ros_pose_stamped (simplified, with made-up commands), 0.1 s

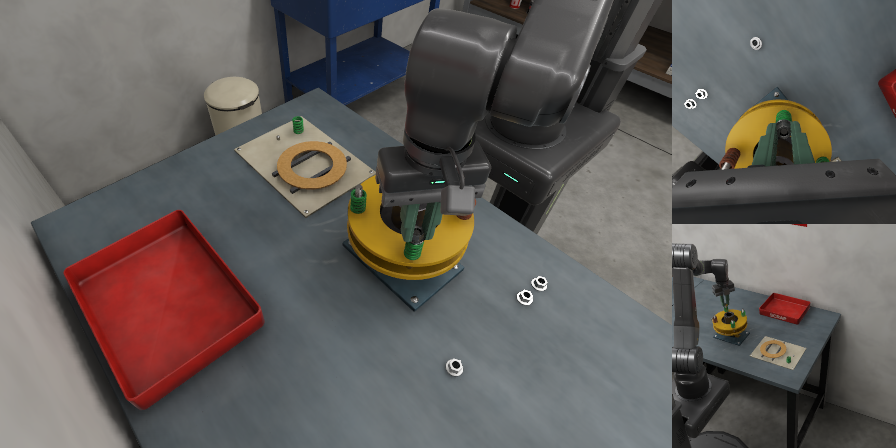R 549 111 171, 0 0 -100, 83 -55 0, 16. Base. Camera 843 299 581, -41 -49 -77, -76 65 -1
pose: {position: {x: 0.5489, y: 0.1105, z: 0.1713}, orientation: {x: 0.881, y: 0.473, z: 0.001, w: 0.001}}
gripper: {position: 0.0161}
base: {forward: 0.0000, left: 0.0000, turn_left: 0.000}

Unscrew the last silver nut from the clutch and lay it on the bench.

pose: {position: {x: 0.5489, y: 0.1104, z: 0.1706}, orientation: {x: 0.733, y: 0.680, z: 0.001, w: 0.001}}
gripper: {position: 0.0081}
base: {forward: -0.0001, left: -0.0001, turn_left: 0.000}
